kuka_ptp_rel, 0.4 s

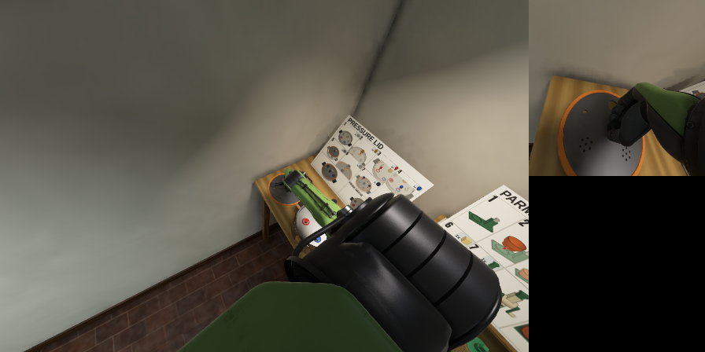R joints 5 26 63 -41 47, 461 -450 25, 0 0 -100, 73 -68 0, 15, tips 15 26 124, 24 56 125, 5 57 125, -10 40 58. Torso joints 937. Base. Head -37 54. Camera 108 -44 842, 46 -35 -81, -61 -80 0

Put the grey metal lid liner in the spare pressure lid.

PTP_REL {A1 -2.36, A2 1.60, A3 7.61, A4 -5.58, A5 3.10}
GRIP(0.2)
SET_ring({ring_x 0.0, ring_y 0.9, ring_z -0.8})
